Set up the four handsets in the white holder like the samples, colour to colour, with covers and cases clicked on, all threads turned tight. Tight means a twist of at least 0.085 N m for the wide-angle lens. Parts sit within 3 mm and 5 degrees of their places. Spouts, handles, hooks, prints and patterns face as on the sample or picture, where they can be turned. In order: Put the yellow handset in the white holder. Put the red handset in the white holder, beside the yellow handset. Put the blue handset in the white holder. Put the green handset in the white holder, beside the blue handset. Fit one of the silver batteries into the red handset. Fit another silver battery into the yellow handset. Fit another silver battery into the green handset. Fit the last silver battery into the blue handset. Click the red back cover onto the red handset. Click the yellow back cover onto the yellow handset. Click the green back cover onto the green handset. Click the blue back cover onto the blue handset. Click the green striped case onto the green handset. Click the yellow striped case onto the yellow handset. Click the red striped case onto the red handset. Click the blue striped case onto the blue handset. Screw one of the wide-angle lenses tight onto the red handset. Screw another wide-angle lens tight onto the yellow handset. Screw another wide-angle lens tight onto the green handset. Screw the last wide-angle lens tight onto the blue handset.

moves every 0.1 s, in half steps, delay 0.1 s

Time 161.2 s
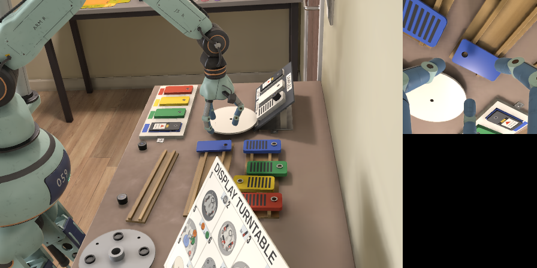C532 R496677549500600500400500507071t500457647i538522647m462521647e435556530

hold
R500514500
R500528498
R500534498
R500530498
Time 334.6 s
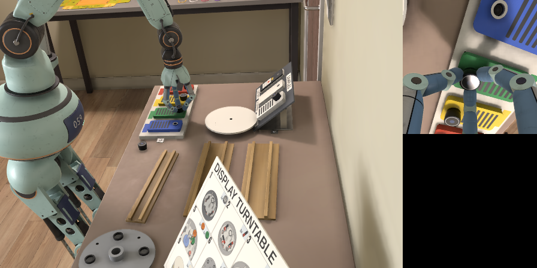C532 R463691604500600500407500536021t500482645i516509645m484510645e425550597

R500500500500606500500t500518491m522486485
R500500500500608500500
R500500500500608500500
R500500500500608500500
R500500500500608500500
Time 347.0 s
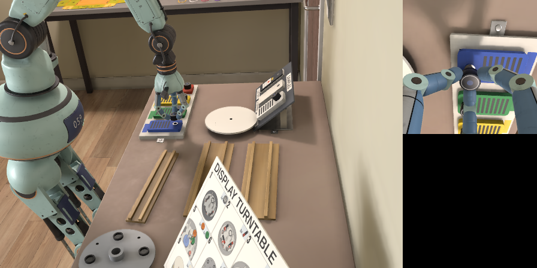C532 R460687582500600500417500556023t500481646i517510646m483510646e421546584

R502520500
R500510500
hold
hold
R500500500500522500500t500509496i489493494m511494494
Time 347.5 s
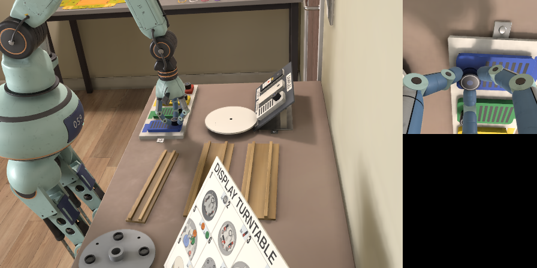C532 R461690582500600500417500556023t500481646i517510646m483510646e424549584

R500500500500550500500t500511495i485491492m515492492
R500500500500576500500t500512495
R500500500500594500500
R500500500500602502500
R500500500500604502500m514491492
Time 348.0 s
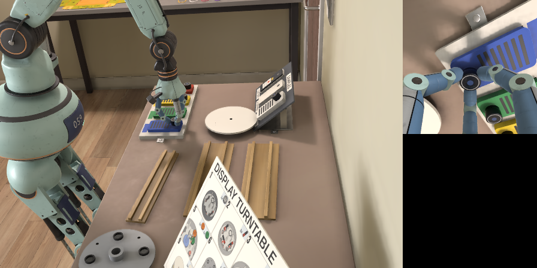C532 R461691582500600500466500594022t500482646i517509646m484510646e424549584

R500500500500602500500
R500500500500604500500
R500500500500604500500
R500500500500602500500
R500500500500604500500
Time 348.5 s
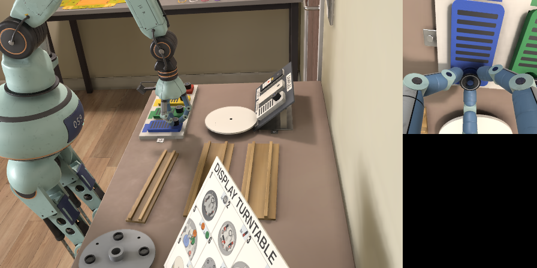C532 R461691582500600500560500580022t500482646i517509646m484510646e424549584

R500500500500604500500
R500500500500602500500
R500500500500602500500
R500500500500602500500
R500500500500604500500
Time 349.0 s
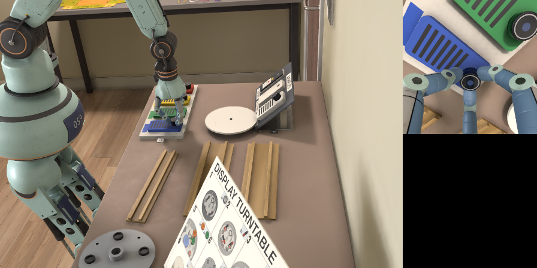C532 R461691582500600500600500496022t500482646i517509646m484510646e424549584

R500500500500604500500
R500500500500604500500
R500500500500602500500
R500500500500604500500
R500500500500604500500
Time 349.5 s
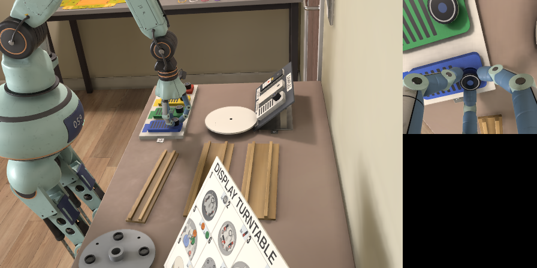C532 R461691582500600500551500414022t500482646i517509646m484510646e424549584

R500500500500604500500
R500500500500602500500
R500500500500602500500
R500500500500604500500i484492492m513491493
R500500500500604500500
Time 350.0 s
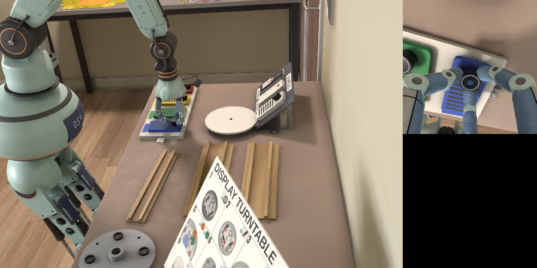C532 R461691582500600500457500410022t500482646i517509646m484510646e424549584

R500500500498602500500
R500500502498598500500
R500500502500584500500
R500500500500560500500
R500500500500534500500
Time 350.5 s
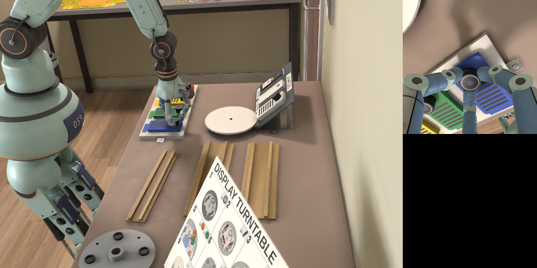C532 R461691582500600500403500475022t500482646i517509646m483509646e424549584

R500500500
hold
hold
R500500500500498500500t500506498i492496497m507496497
R500500500500494500500t500501500i500499500m501500500
R500500500500484500500t500498500i502501500m498501500
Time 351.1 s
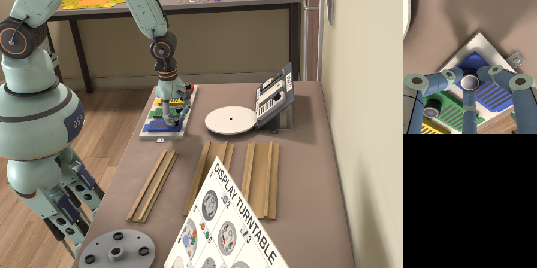C532 R461691582500600500401500484022t500481646i517510646m483509646e424549584

R500500500500468500500t500496500i503502500m497502500
R500500500500440500500i503502500m497502500
R500500500500416500500t500497500
R500500500500406500500t500498500i502501500
R500500500500402500500t500498500m499501500
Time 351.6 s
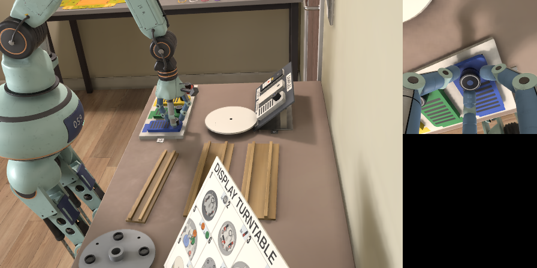C532 R461691582500600500417500444031t500477646i520512647m479512646e424549584

R500500500500402500500
R500500500500402500500t500499500i501500500
R500500500500402500500
R500500500500402500500
R500500500500402500500
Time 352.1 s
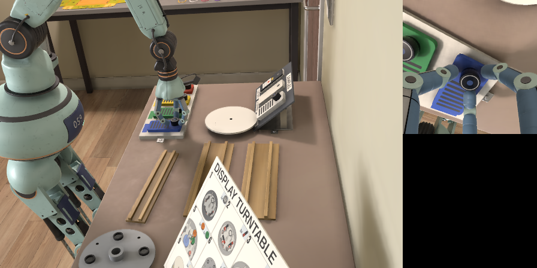C532 R461691582500600500487500401034t500475646i522512647m478512646e424549584

R500500500500404500500
R500500500500402500500
R500500500500402500500
R500500500500402500500
R500500500500402500500
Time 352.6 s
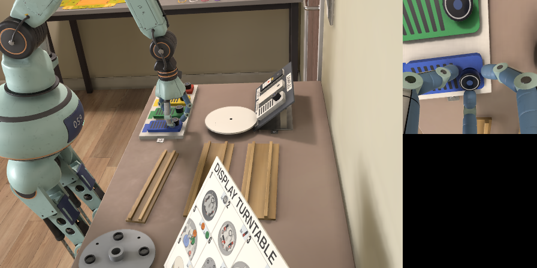C532 R461691582500600500578500437034t500475646i522512647m478512646e424549584

R500500500500402500500
R500500500500406500500t500506500i494497500m504497500
R500500500500420500500t500503500i498499499m501499500
R500500500500440500500t500505498i492496497m507496498
R500500500500464500500t500505500i495498500m504498500
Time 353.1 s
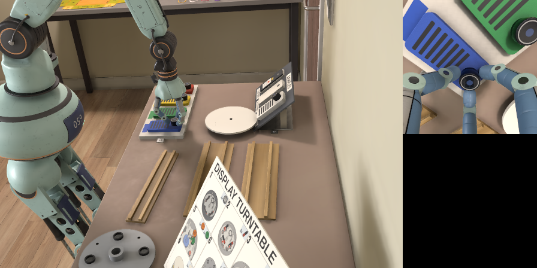C532 R460691582500600500598500520028t500478647i519511647m480511646e424549584

R500500500500484500500t500504501i497499501
R500500500500498500500t500502499i497498498m504498498
R500502500500510500500t500506496i491493494m511494494
R502502500500532500500t500511494i486490491m516491491
R502500500500556502500i486492492m514492492
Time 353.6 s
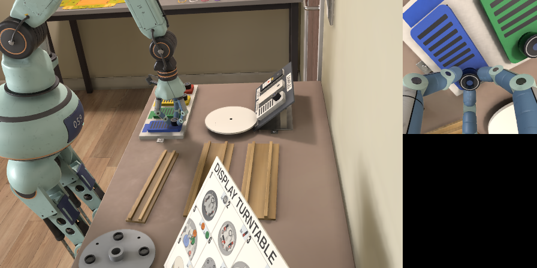C532 R460691582500600500594500533023t500480646i517509646m483510646e424549584

R500500500500580502500
R500500500498598500500m513493493
R498500500498606500500
R500500500500606500500
R500500500500608500500
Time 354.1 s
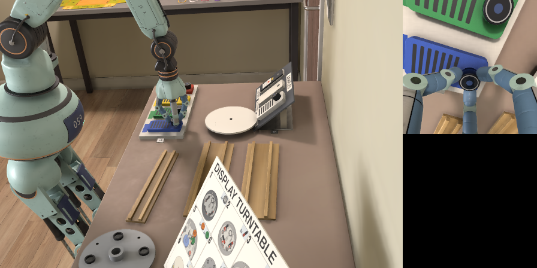C532 R461691582500600500594500467022t500481646i516509645m484509645e425549584

R500500500500608500500
R500500500500610500500
R500500500500608500500
R500500500500606500500
R500500500500608500500i486493493m512492494
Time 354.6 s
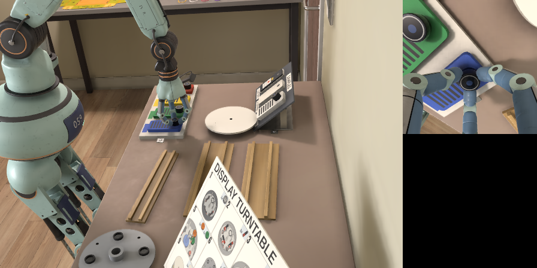C532 R461691582500600500511500401022t500481646i516509645m484510645e425549584

R500500500498608500500
R500500500498608500500
R500500502500608500500
R500500500500604500500
R500500500500584500500
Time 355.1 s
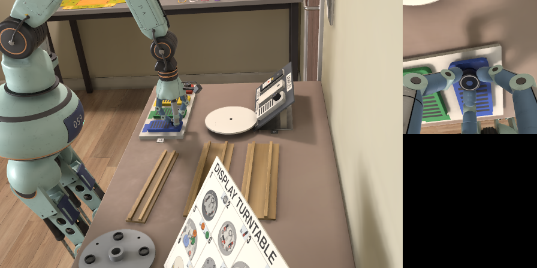C532 R461691582500600500421500439022t500481646i516509645m483509645e425549584

R500500500500562500500
R500500500500534500500
hold
hold
Rt500508496i489495495m510494495
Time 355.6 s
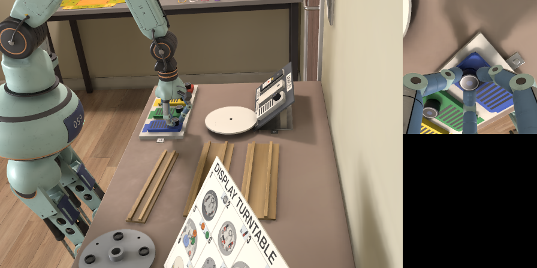C532 R461691582500600500401500483022t500481646i516509645m483509646e425549584

R500500500500494500500t500503499i496498499m503498499
R500500500500484500500t500499500i501500500m499500500
R500500500500468500500t500497500i503501500m497502500
R500500502500440500500t500497500i503501500
R500500502500416500500
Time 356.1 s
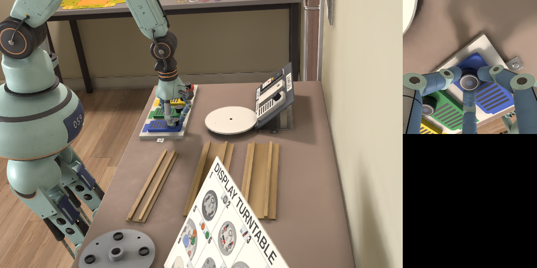C532 R461691582500600500405500470026t500479646i518510646m481510646e425549584

R500500500500406500500
R500500498500404500500t500499500i501501500
R500500500500404500500t500498500i502501500m499501500
R500500500500404500500i502502500
R500500500500404500500m498501501
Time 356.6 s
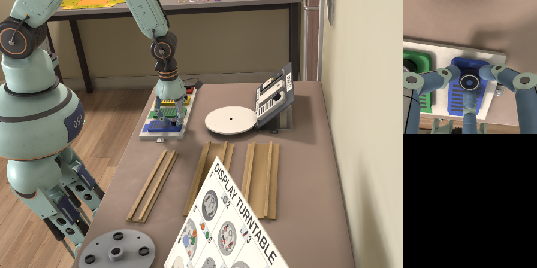C532 R461691582500600500461500408031t500476646i520511646m480512646e425549584

R500500500500404500500i501501501
R500500500502404500500
R500500500502404500500
R500500500500402500500
R500500500500402500500
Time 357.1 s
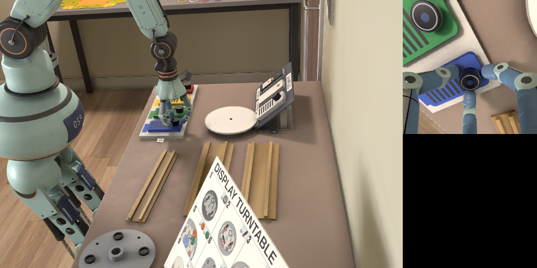C532 R461691582500600500549500413035t500475646i522513647m478512647e425549584

R500500500500402500500t500499501
R500500500500404500500
R500500500500404500500
R500500500500406500500t500506500i494497500m505497500
R500500500500422500500t500504499i498499499m502499499
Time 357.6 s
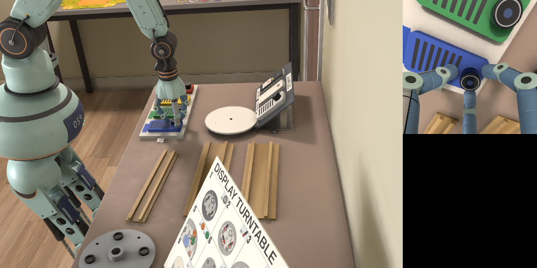C532 R461691582500600500599500487035t500474647i522513647m478512647e425549584

R500500500500440500500t500507498i492495497m508496497
R500500500500464500500t500505500i495497500m504498500
R500500500500484500500t500501501i500500501m500500501
R500500500500498500500t500503498i496497498m504498498
R500500500500510500500t500508496i489494494m511494494
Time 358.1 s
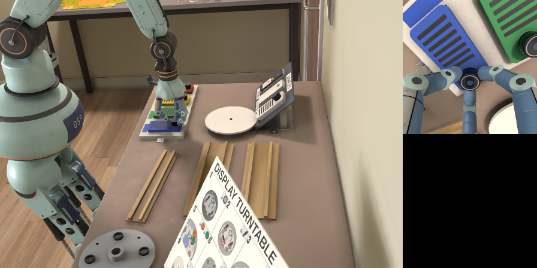C532 R461691582500600500594500534024t500480647i517510647m482510646e425549584

R500500500500532500500t500512494i485491491m515491491
R500500500500556500500t500511495m514492492
R500500500500582500500
R500500500500600500500i486493493
R500500500500606500500
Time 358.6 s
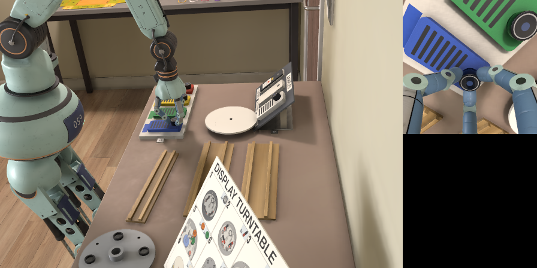C532 R460691582500600500600500494022t500481646i516509645m483510645e425549584

R500500500500606500500
R500500500500606500500
R500500500500608500500
R500500500500608500500
R500500500500608500500
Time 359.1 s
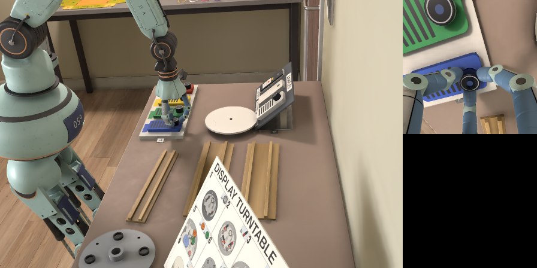C532 R461691582500600500556500417022t500481646i516509645m483510645e425549584

R500500500500608500500
R500500500500608500500
R500500500500608500500
R500500500500608500500
R500500500500606500500
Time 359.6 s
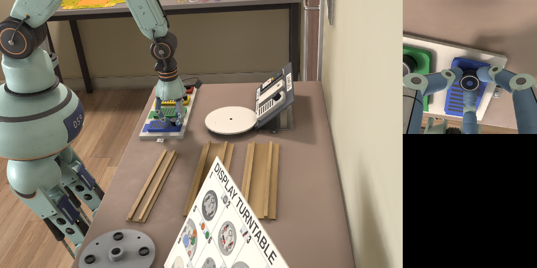C532 R461691582500600500459500409022t500481646i516509645m483510645e425549584

R500500500500604500500
R500500500500584500500
R500500500500562500500
R500500500500534502500
hold
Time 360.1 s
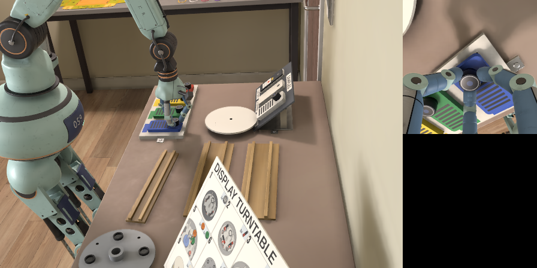C532 R461691582501600500402501480022t500481646i516509645m483510645e425549584

hold
R500498500498498500500t500508497i489495495m510494495
R500498500500494500500t500503499i496498499m503498499
R500500502500484500500t500499500i501500500m499501500
R500500500500468500500t500497500i503501500m498502500
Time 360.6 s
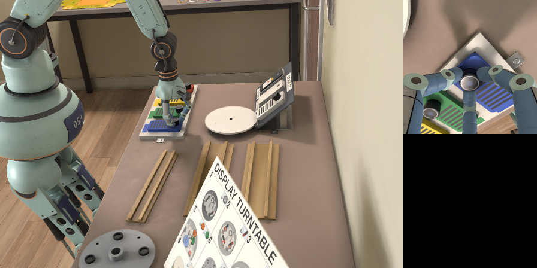C532 R461691582500600500401500483023t500481646i516510646m483510646e425549584

R500500500500438500500t500497500m498502500
R500500500500412500500m498501500
R500500500500400500500t500498500i502501500m499500500
R500500500500398500500t500498500i502502500m499500500
R500500500500398500500t500498500i502502500m498501500
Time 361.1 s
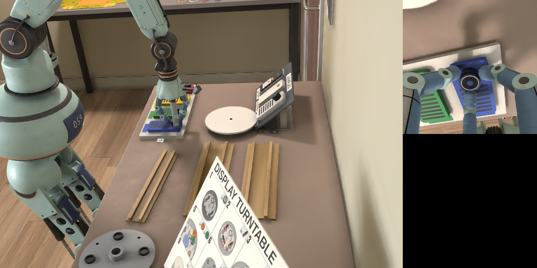C532 R461691582500600500431500428030t500477646i519511646m480512646e425549584

R500500500502398500500m498501501
R500500500502398500500t500499501i501501501
R500500500500398500500
R500500500500398500500
R500500500500396500500
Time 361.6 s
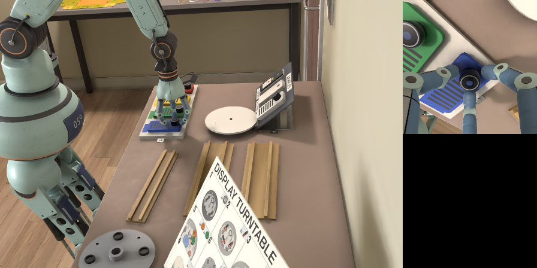C532 R461691582500600500520500402035t500475647i522513647m478513647e425549584

R500500500500398500500
R500500500500398500500
R500500500500398500500
R500500500500398500500
R500500500500398500500
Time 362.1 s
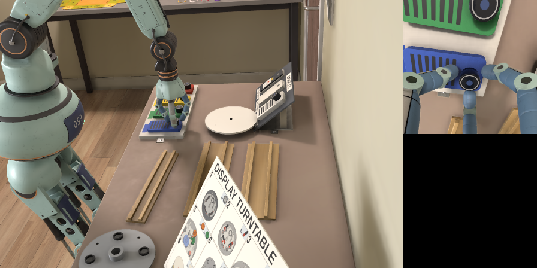C532 R461691582500600500592500462035t500475647i522513647m478513647e425549584

R500500500500398500500
R500500500500396500500
R500500500500396500500
R500500500500398500500
R500500500500400500500
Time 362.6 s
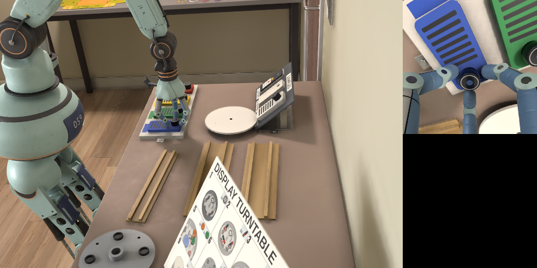C532 R461691582500600500583500555035t500475647i522513647m478513647e425549584

R500500500500398500500
R500500500500398500500
R500500500500400500500
R500500500500398500500
R500500500500398500500
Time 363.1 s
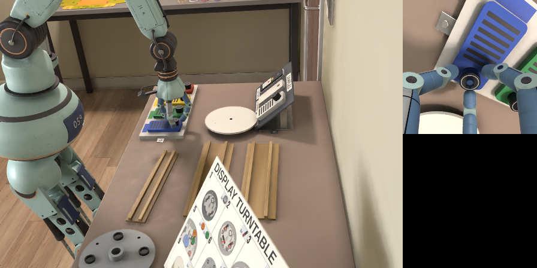C532 R461691582500600500502500600035t500475647i522513647m478513647e425549584

R500500500500398500500
R500500500500398500500
R500500500500406500500
R500500500500440500500
hold
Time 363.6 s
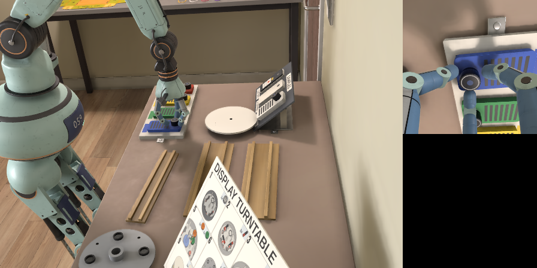C532 R461691582500600500425500566035t500475647i522513647m478513647e425549584

hold
R500500500500500500500
hold
R500500500500496500500t500507500i494496500m505497500
R500500500500478500500t500504499i497498499m503499499
R500500500500460500500t500510496i488493495m512493495
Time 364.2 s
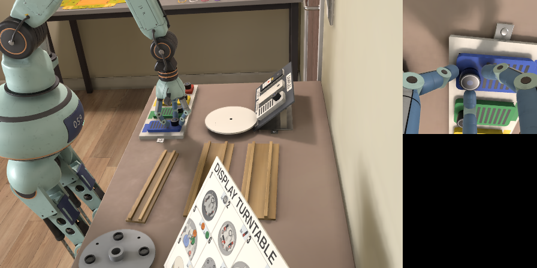C532 R461691582500600500414500551032t500477647i521512647m479512647e425549584

R500500500500466498500t500505500i495497500m504498500
R500500500500482498500t500501500i499499500m501500500
R500500500500498500500t500509496i489493494m510494495
R500500500500510502500t500517490i479487486m521488487
R500500500500532500500t500514493i482489489m518490490
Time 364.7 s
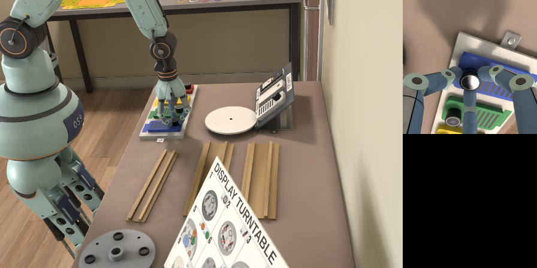C532 R461691582500600500405500531023t500481646i517510646m483510646e425549584

R500500500500556500500i484490491m516491491
R500500500500582500500t500512494m516490491
R500500500500598500500t500513493i482490489m517489490
R500500500500606500500t500516492i480488487m520488488
R500500500500608500500t500518491i477487486m522487486
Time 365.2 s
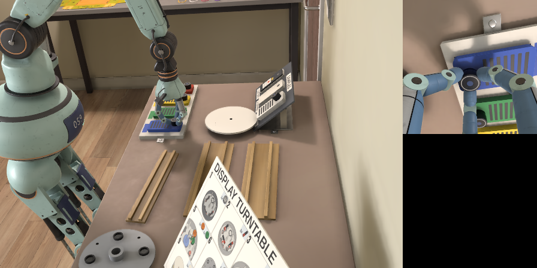C532 R460691582500600500440500580022t500482646i516509646m483510645e425549584

R500500500500608500500t500519490i477487485m523487485
R500500502500606502500
R500500502500608502500
R500500500500608500500
R500500500500608500500
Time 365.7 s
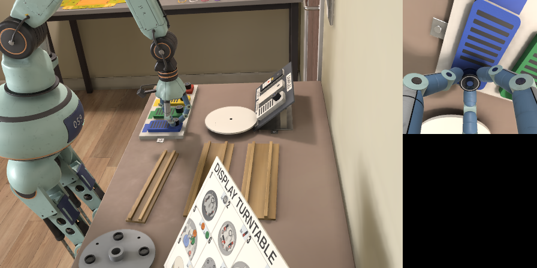C532 R460691582500600500537500593021t500482645i516509645m484510645e425550584

R500500500500608500500
R500500500500606500500
R500500500500608500500
R500500500500608500500
R500500500500608500500
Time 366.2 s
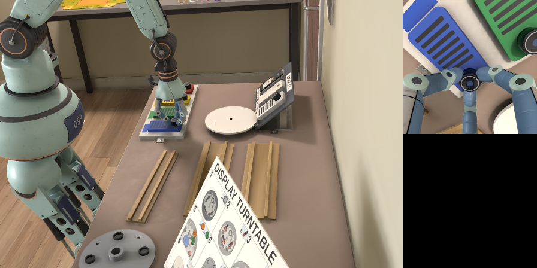C532 R461691582500600500598500517021t500482645i516509645m484510645e425550584

R500500500500608500500
R500500500500608500500
R500500500500608500500
R500500500500606500500
R500500500500608500500
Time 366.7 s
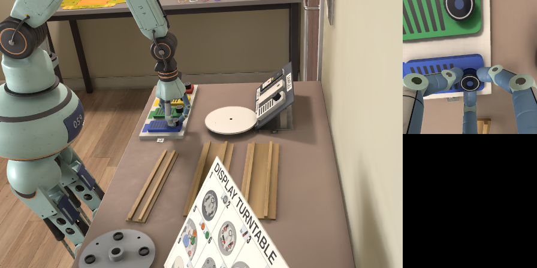C532 R461691582500600500573500432021t500482645i516509645m484510645e425550584

R500500500500606500500
R500500500500594500500
R500500500500578500500
R500500500500564500500i475488484m521485485
R500500500500548500500
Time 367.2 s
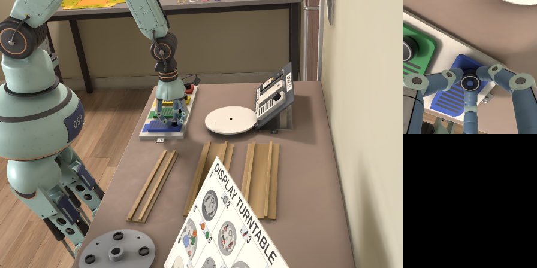C532 R461691582500600500481500402021t500482645i517508645m485511645e425550584

R500500500500526500500
R500500502500510500500i473491484m519483486
Rm518482487
hold
R500502500500504500500i472492484m517481487
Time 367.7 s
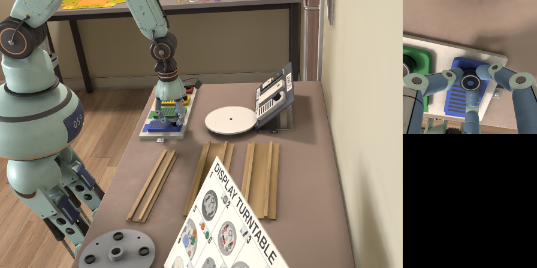C532 R460691582500600500459500409021t500482645i518507646m486512644e425550584

R500502500500520500500
R500500500500534500500
R500500500500526500500i471493483m516479486
Ri471495484m516477486
hold
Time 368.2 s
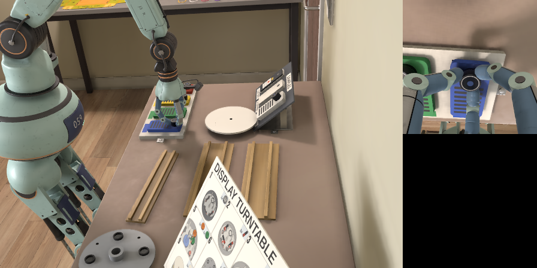C532 R461691582500600500445500417021t500482645i518506645m486513645e425550584

Ri471497484
Rt500514493i478494488m515484489
Rt500505498i492499497m505494497
Rt500499500i501501500m499500500
R500500502500502500500t500497500i502502500m497501500
Rt500495500i504503500m495501500
Rt500493501i504506501m492500501
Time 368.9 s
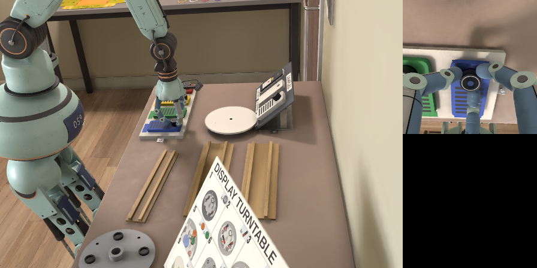C532 R460691582500600500444500417027t500479646i520507645m484515645e425550584

hold
Ri502504501m496499501
Rm498499501
R500492500t500499500i500502500
R500482500
